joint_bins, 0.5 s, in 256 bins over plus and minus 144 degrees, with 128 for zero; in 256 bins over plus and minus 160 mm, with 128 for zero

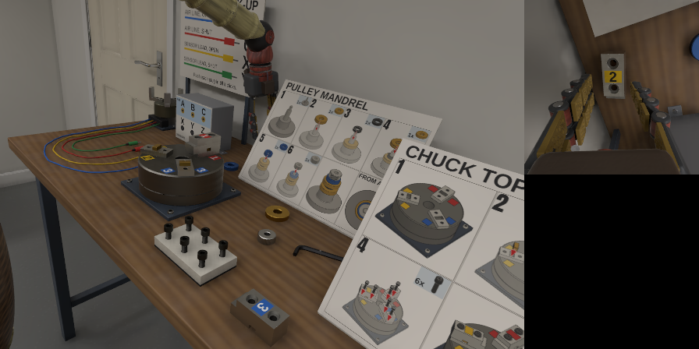R joints 21 59 12 40 -4 58 109, 843 -325 93, 14 -12 -98, -78 60 -19, 50. Torso joints 253. Camera -149 -656 408, 87 28 -41, 35 -93 11

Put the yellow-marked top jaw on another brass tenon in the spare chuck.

128 129 128 127 128 127 128 96 128
